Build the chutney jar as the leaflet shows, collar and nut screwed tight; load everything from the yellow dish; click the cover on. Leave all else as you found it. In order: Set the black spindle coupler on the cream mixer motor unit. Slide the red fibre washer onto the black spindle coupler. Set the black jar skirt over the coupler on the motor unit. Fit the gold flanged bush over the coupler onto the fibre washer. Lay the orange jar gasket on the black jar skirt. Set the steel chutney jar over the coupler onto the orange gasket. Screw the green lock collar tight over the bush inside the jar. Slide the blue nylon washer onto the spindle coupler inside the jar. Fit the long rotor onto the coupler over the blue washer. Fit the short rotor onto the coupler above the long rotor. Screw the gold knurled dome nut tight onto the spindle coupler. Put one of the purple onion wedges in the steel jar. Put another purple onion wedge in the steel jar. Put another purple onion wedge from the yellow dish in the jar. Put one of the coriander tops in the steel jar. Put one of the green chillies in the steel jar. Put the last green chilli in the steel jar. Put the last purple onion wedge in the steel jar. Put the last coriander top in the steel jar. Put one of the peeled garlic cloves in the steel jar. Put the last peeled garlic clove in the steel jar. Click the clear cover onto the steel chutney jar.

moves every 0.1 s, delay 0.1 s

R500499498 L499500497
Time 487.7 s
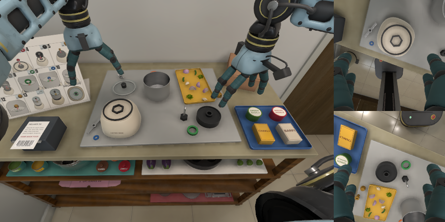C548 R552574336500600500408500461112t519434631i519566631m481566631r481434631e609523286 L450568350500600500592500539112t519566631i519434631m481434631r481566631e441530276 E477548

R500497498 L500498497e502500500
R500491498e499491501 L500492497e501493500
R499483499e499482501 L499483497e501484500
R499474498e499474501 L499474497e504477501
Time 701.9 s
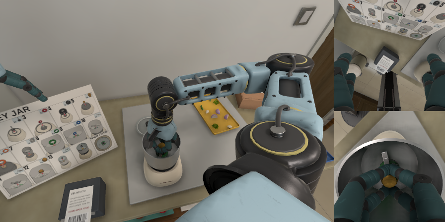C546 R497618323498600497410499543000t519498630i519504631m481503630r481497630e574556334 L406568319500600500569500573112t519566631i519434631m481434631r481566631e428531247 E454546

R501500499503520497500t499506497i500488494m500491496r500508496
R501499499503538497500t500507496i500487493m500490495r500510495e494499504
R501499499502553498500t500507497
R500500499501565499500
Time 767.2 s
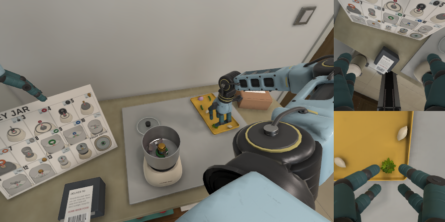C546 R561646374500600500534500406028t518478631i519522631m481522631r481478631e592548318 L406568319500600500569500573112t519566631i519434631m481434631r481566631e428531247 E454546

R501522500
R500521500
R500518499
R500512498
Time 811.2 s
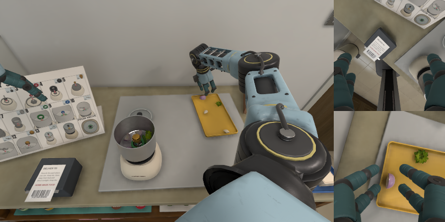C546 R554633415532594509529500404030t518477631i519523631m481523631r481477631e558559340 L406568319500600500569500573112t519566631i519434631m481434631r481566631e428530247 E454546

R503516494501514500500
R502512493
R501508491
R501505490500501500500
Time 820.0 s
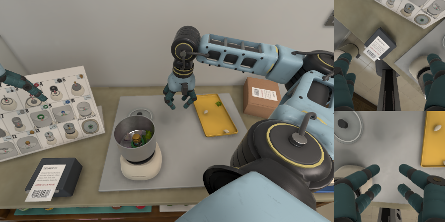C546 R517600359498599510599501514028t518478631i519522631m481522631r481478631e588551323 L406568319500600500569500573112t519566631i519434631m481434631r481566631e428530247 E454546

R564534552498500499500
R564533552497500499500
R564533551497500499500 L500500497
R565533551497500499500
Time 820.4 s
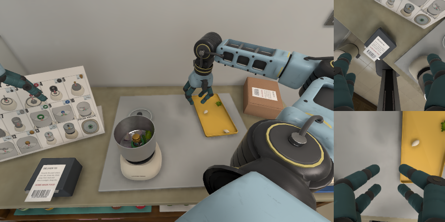C546 R536611376498600505599501514028t518478631i519522631m481522631r481478631e591552319 L406568319500600500569500573112t519566631i519434631m481434631r481566631e428530247 E454546

R565534551498500498500
R564533550498499498500
R563533548498499498500
R556531542
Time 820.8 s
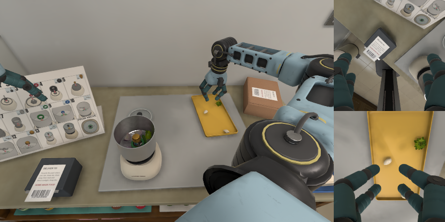C546 R556621392499600501599501514028t518478631i519522631m481522631r481478631e588552322 L406568319500600500569500572112t519566631i519434631m481434631r481566631e428531247 E454546

R547529535499500499500
R533525524
R521521515
R510514507
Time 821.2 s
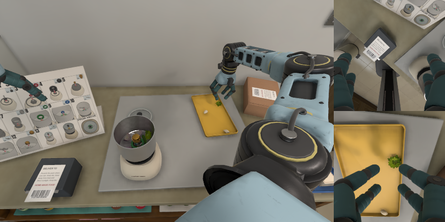C546 R568630401499600499599501514028t518478631i519522631m481522631r481478631e581554328 L406568319500600500569500573112t519566631i519434631m481434631r481566631e428531247 E454546

hold
hold
hold
hold
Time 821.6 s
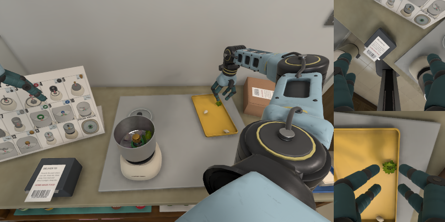C546 R569632402499600500599501514028t518478631i519522631m481522631r481478631e580555329 L406568319500600500569500573112t519566631i519434631m481434631r481566631e428531247 E454546

R501508498
R501516498
R501521497
R499520498
R496514497
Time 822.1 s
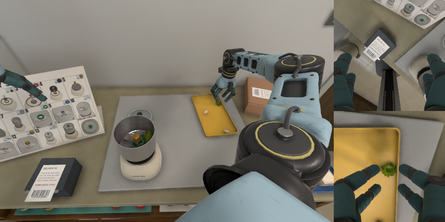C546 R569637402500600500599500514028t518478631i519522631m481522631r481478631e578556330 L406568319500600500569500573112t519566631i519434631m481434631r481566631e428531247 E454546

R493508497
R491505497
R491505497
R493506497
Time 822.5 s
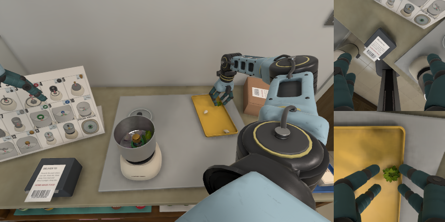C546 R567640402500600500599500514028t518478631i519522631m481522631r481478631e577556331 L406568319500600500569500573112t519566631i519434631m481434631r481566631e428531247 E454546

R495507497
R497505498
hold
hold
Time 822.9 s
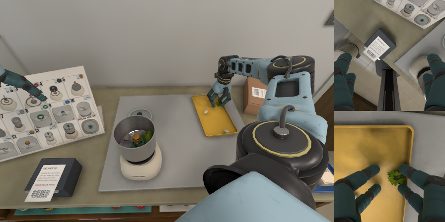C546 R566642402500600500599500514028t518478631i519522631m481522631r481478631e577557332 L406568319500600500569500573112t519566631i519434631m481434631r481566631e428531247 E454546

hold
Rt500505500i500495500m500495500r500505500
hold
Rt500505500i500495500m500495500r500505500
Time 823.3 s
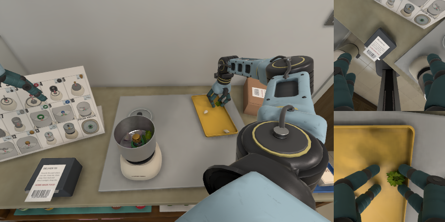C546 R566643402500600500599500514024t518480631i519520631m481520631r481480631e577557332 L406568319500600500569500573112t519566631i519434631m481434631r481566631e428531247 E454546

Rt500505500i500495500m500495500r500505500
Rt500505500i500495500m500495500r500505500
Rt500505500i500495500m500495500r500505500
Rt500505500i500495500m500495500r500505500
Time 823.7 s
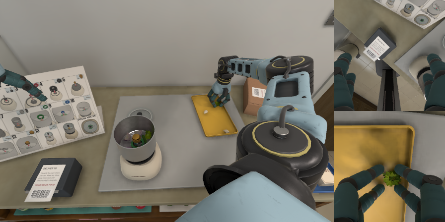C546 R566643402500600500599500514012t518486631i519514631m481514631r481486631e577557332 L406568319500600500569500573112t519566631i519434631m481434631r481566631e428531247 E454546

Rt500505500i500495500m500495500r500505500
Rt500505500i500495500m500495500r500505500
Rt500505500i500495500m500495500r500501500
Rt500500499i500494500m500500499
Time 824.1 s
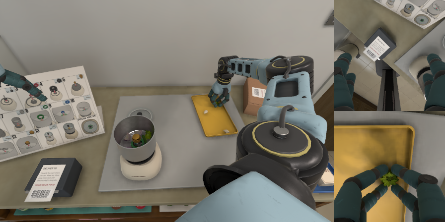C546 R566643402500600500599500514001t518492631i519509631m481510632r481490632e577557332 L406568319500600500569500573112t519566631i519434631m481434631r481566631e428531247 E454546

Rt500502499i500496498m500495498r500506498
R500499498t500506498i500493497m500492497r500510497
R500496498t500506498m500492497
R500493498r500507497
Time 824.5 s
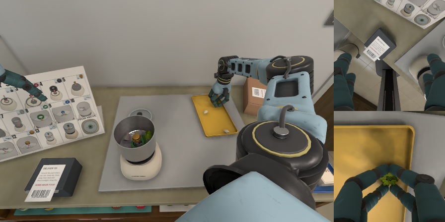C546 R566643402500600500599500514000t519494631i519506631m481506631r481493631e577557332 L406568319500600500569500573112t519566631i519434631m481434631r481566631e428531247 E454546

R500488498i500494497
R499483498
R495479497
R490477497
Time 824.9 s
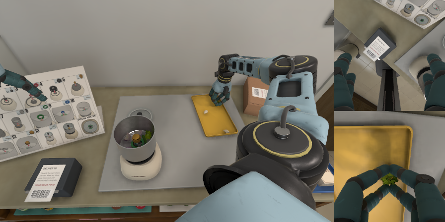C546 R566639402500600500599500514000t519494631i519507631m481506630r481494631e578556330 L406568319500600500569500573112t519566631i519434631m481434631r481566631e428531247 E454546

R487478496
R486482496
R489488497
hold
